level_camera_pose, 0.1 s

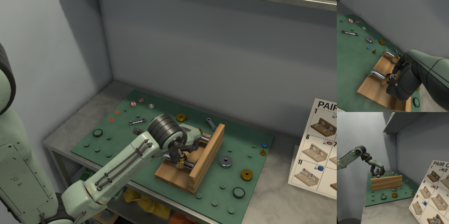R 19 738 614, -1 100 0, 50 0 87, 8, tips 22 37 129, 24 73 131, 8 54 76, -14 51 68. Base. Camera 841, -2 66 75, 100 3 0
R505685404499600500550500587008t500500500i500500500m500500500r500500500 B500500500

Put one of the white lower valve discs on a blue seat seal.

R505685404500600500550500587000t500506498i501494497
